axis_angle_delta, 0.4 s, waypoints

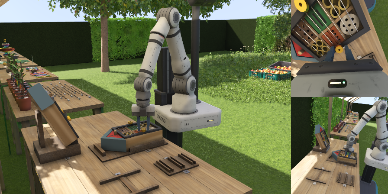R 238 -324 106, 0 -1 -100, 38 93 -1, 33. Base. Camera 1433 -757 594, -91 34 -25, 36 93 -2

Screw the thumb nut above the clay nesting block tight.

position: 0.1 -0.1 0.1; rotation: 0.01 0.01 1.00 52.7
base: 0.0 0.0 0.0
